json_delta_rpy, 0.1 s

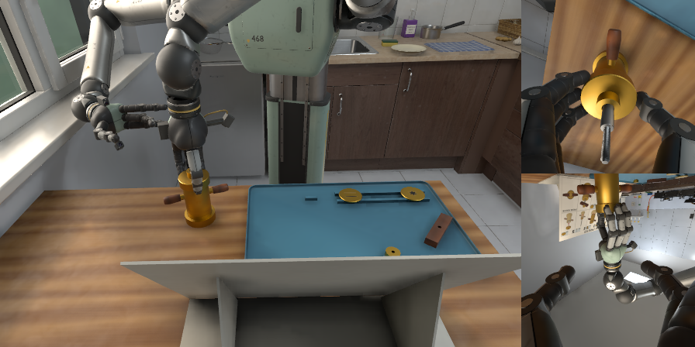R 480 -253 170, 34 94 0, -94 34 0, 80, tips 0 -50 145, 23 102 129, 0 48 147, -23 102 129. L 543 -58 118, -1 -5 -100, 76 64 -4, 60, tips 0 40 145, 23 -29 147, 0 -38 146, -23 -30 147. Base. Camera 1038 292 505, -78 -31 -55, -35 94 -3

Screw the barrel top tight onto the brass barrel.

{"left": {"position": {"x": 0.5, "y": -0.5, "z": -0.1}, "rotation": {"roll": -0.2, "pitch": -0.1, "yaw": -12.3}, "grip": 0.36, "middle": {"middle_x": 0.0, "middle_y": 1.1, "middle_z": -0.8}}}
